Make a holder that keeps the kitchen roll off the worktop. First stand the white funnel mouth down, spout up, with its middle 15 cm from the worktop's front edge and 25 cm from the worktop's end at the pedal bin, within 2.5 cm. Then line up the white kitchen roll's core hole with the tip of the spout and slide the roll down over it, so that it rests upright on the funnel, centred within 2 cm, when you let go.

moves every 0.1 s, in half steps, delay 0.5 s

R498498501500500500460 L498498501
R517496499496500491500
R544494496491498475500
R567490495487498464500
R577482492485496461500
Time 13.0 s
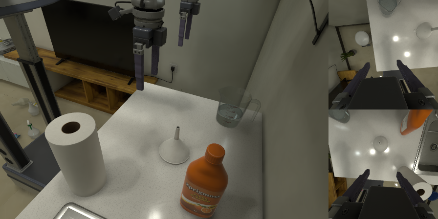C539 R494569365500600500464500407080e470507374 L524569444500600500464500407080e501507453

R579476492484498459500
R579468492483496457500
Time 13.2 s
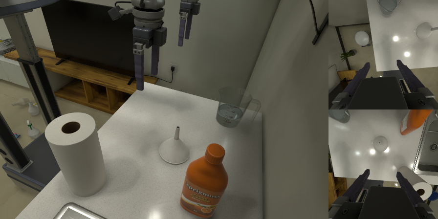C539 R495569365501600499464500407080e470507374 L524569444500600500464500407080e501507453

R573464492487498460500
R563464494489498465500
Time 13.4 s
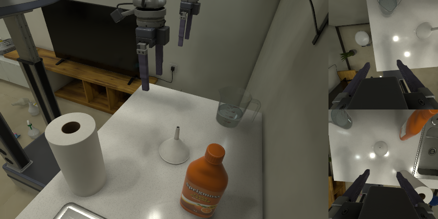C539 R501569364512599496465500406071e470507376 L524569444500600500464500407080e501507453

R542472497492498477500
R520484500494498487500
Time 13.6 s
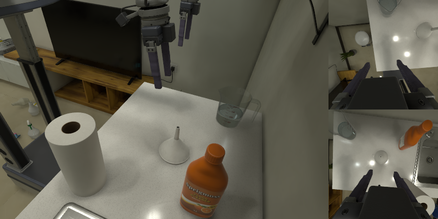C539 R509567363525596491466500406053e469507378 L524569444500600500464500407080e501507453

hold
hold
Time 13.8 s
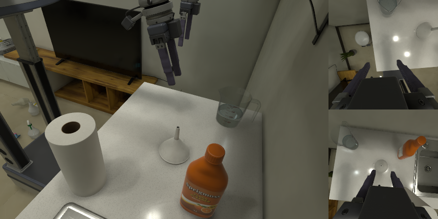C539 R516564362538592487467500406040e469507379 L524569444500600500464500407080e501507453

hold
hold
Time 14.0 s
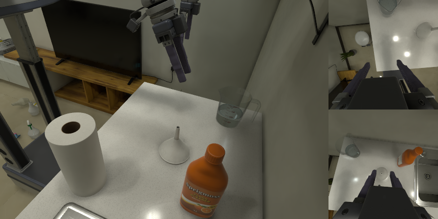C539 R521562362546588484467500406040e469507380 L524569444500600500464500407080e501507453

R497504499 L498504501
R497512499e499516498 L498512501e500516500
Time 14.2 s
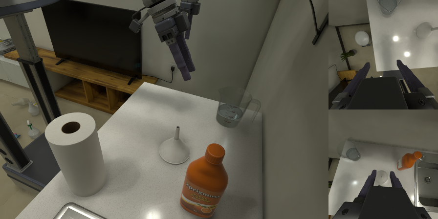C539 R522561362547587484468500405040e468507380 L524569444500600500464500407080e501507453

R498524501e500526500 L498524501e500526500
R498534501e500538500 L498534501e500538500
R498546501e502546499 L498546501e500546500
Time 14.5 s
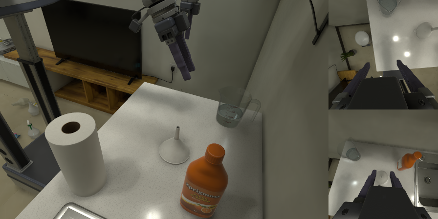C539 R522561362547587484468500405040e468507380 L524569444500600500464500407080e501507453

R498556501e505550498 L498554501e500550500
R498560501e507552497 L498560501e500552500
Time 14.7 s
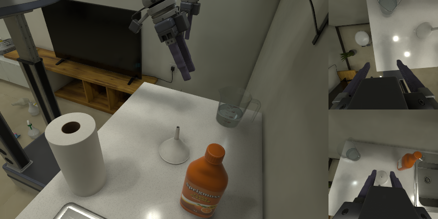C539 R522562362547586484468500405040e468508380 L524571444500600500464500407080e501508453

R498560501e507552497 L498560501e500552500
R496558502e504550498 L498562501e500550500
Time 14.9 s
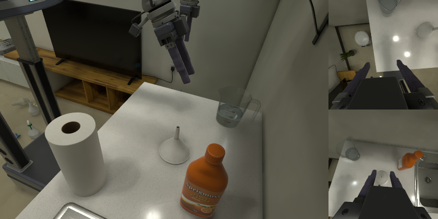C539 R522565362547586484468500405040e468511380 L524574444500600500464500407080e501511453

R496556502e502550499 L498560501e500550500
R498558501e504550498 L498562501e500550500
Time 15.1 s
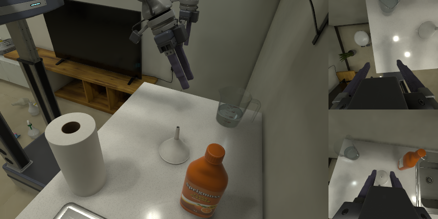C539 R522569362547587484468500405040e468513380 L524577444500600500464500407080e501513453

R498558501e504550498 L498562501e500550500
R498558501e504550498 L498562501e500550500
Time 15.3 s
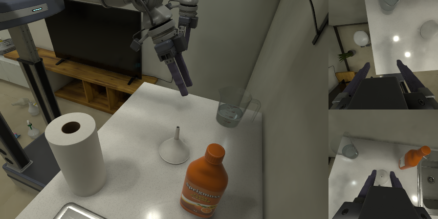C539 R522576362546587484468500405040e469521380 L524584444500600500464500407080e501521453

R498556501e502550499 L498562501e500550500
R498556501e502550499 L498560501e500550500
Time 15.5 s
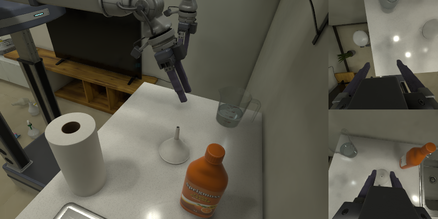C539 R522581362546587484468500405040e469526380 L524589444500600500464500407080e501526453

R498556501e502550499 L498560501e500550500
R498558501e504550498 L497562499e500550500
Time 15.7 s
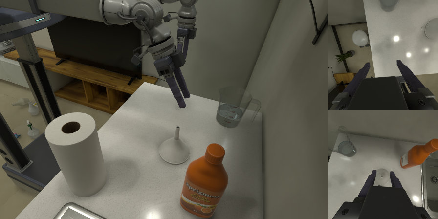C539 R522586362546588484468500405040e469531380 L524594444500600500464500407080e501531453

R498556501e502550499 L497560499e500550500
R498556501e502550499 L498560501e500550500
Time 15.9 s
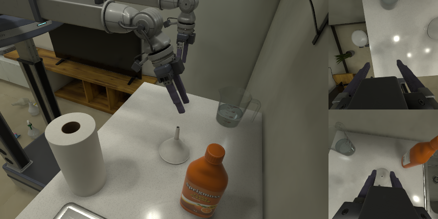C539 R522591362546587484468500405040e469536380 L525599444500600500464500407080e501536453

R498556501e502550499 L498560501e500550500
R498556501e502550499 L498560501e500550500
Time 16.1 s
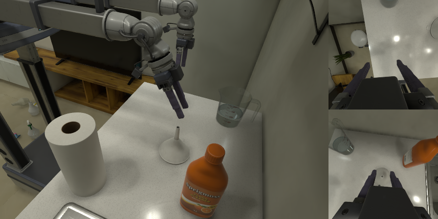C539 R522596362546587484468500405040e469541380 L524604444500600500464500407080e501541453

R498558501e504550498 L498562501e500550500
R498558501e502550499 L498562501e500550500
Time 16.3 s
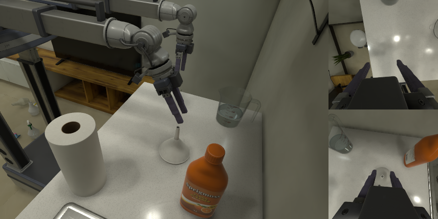C539 R522601362546587484468500405040e469546380 L524609444500600500464500407080e501546453

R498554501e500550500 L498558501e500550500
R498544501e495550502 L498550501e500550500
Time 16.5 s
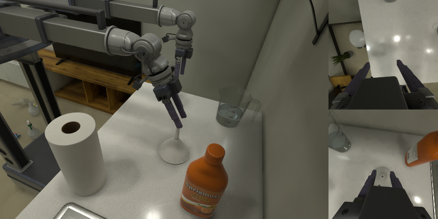C539 R522604362546587484468500405040e469548380 L524612444500600500464500407080e501548453

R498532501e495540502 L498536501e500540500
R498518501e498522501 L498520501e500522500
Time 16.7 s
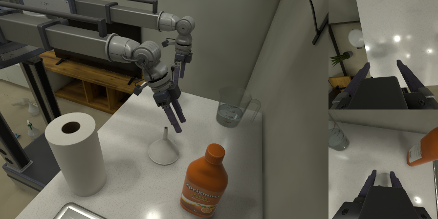C539 R522611362546587484468500405040e469556380 L524619444500600500464500407080e501556453

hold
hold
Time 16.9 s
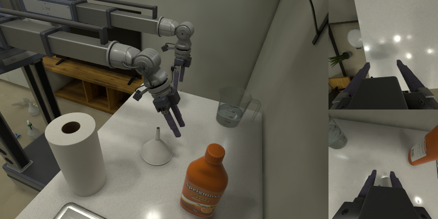C539 R522616362546587484468500405040e469561380 L524624444500600500464500407080e501561453

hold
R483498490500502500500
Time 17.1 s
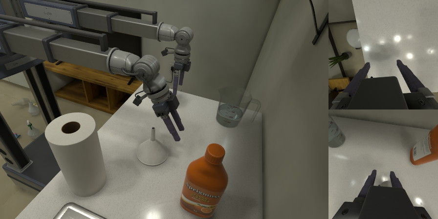C539 R522620362547587484467500405040e468565380 L524628444500600500464500407080e501565453

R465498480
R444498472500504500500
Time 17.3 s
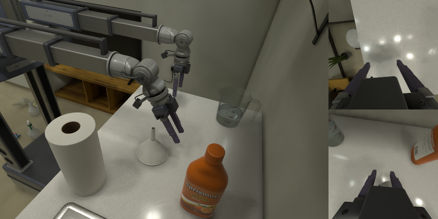C539 R522621362547586484468500405040e468566380 L524629444500600500464500407080e501566453

R433496477500504500500
R424496490500506500500
R424496507
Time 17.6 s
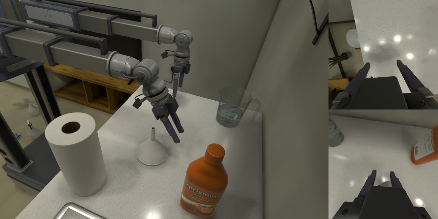C539 R521621362547587483467500406040e468566380 L524629444500600500464500407080e501566453

R443498514500504500500
R464498512
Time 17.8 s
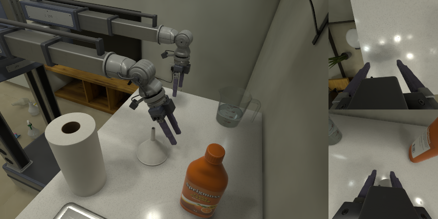C539 R516621359547587483466500406040e463566378 L524629444500600500464500407080e501566453

R484498507
hold
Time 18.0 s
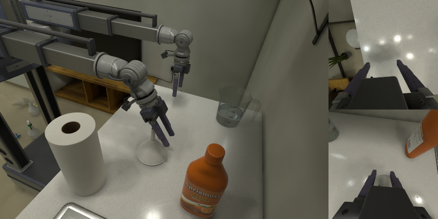C539 R509621357547587482465500406040e457566378 L524629444500600500464500407080e501566453

hold
hold
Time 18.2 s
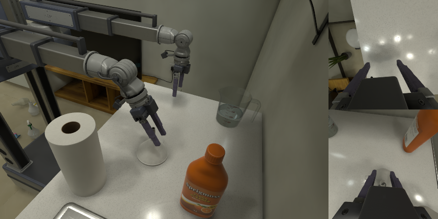C539 R503620359547586482464500407040e451566379 L524629444500600500464500407080e501566453

hold
hold
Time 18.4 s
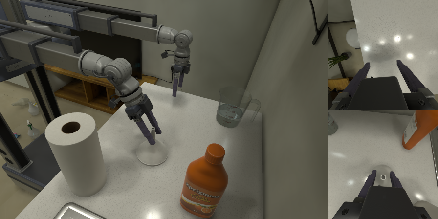C539 R501620359547587481463500407040e449566380 L524629444500600500464500407080e501566453

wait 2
R498498501500500500475
hold
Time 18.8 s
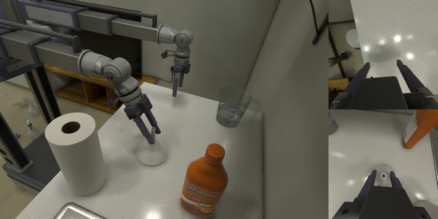C539 R501621360546587482463500407040e449566380 L524629444500600500464500407080e501566453

hold
hold
R498496501
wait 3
R493488505497500493500
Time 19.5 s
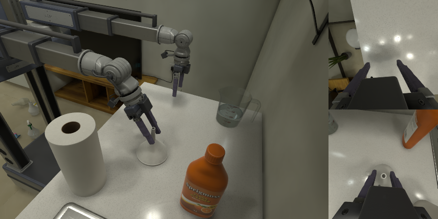C539 R501621360546587482463500407032e449566380 L524629444500600500464500407080e501566453

R483472512491500480497
R474456525489498470500
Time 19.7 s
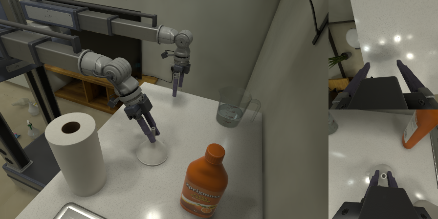C539 R501621360546587481463500407018e449566380 L524629444500600500464500407080e501566453

R469448540487496466500
R476456539490494472500
R486472523
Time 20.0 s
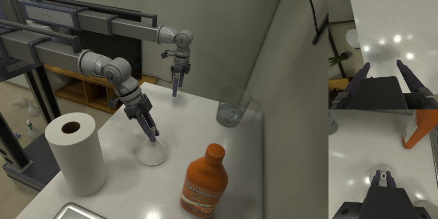C539 R501620360547586481463500407018e448566381 L524629444500600500464500407080e501566453

hold
hold
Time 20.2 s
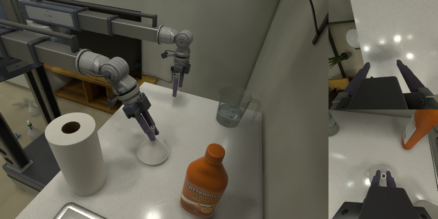C539 R500619360551584480463500407018e445566382 L524629444500600500464500407080e501566453

R500498500
hold
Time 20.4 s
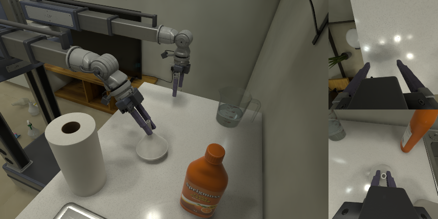C539 R497613365562575477464500407018e433566389 L524629444500600500464500407080e501566453

hold
hold
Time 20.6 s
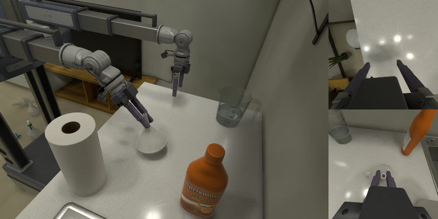C539 R496611367565572476466500406017e431566390 L524629444500600500464500407080e501566453

R495498528500496500500
R491496560500492500500
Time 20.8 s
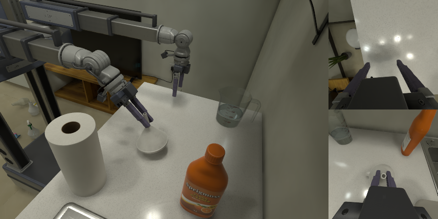C539 R496611366565572476466500406017e432566390 L524629444500600500464500407080e501566453

R490496596500486500500
R488496617500484500500
R486498624500482500500
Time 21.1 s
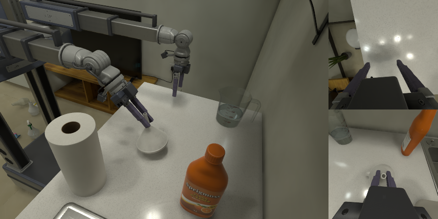C539 R496611366565572476466500406017e432566390 L524629444500600500464500407080e501566453

R487500626501480502500
R492508621501480508500
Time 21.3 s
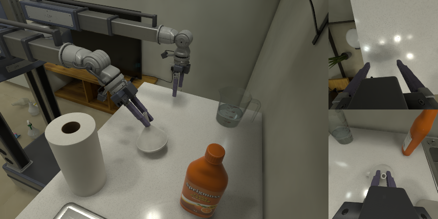C539 R496611371566572478468500405017e431566393 L524629444500600500464500407080e501566453

R500520609503482516500
R511536576505488526500
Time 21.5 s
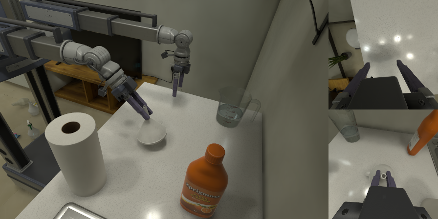C539 R495611379567572480471500404017e430566397 L524629444500600500464500407080e501566453

R521544543506492534500
R520536515505498531500
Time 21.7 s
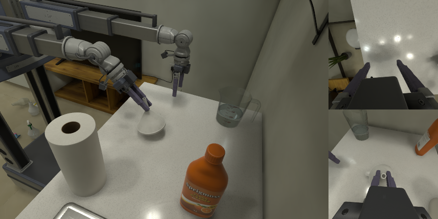C539 R494611391568572484477500403017e427566405 L524629444500600500464500407080e501566453

R512522503503498521532
R503508501501500508500
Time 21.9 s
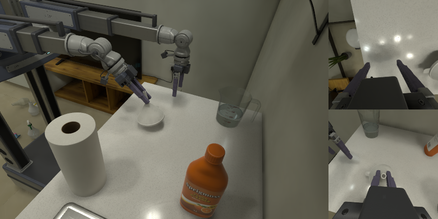C539 R493613404566575489485500401017e427566415 L524629444500600500464500407080e501566453

hold
hold
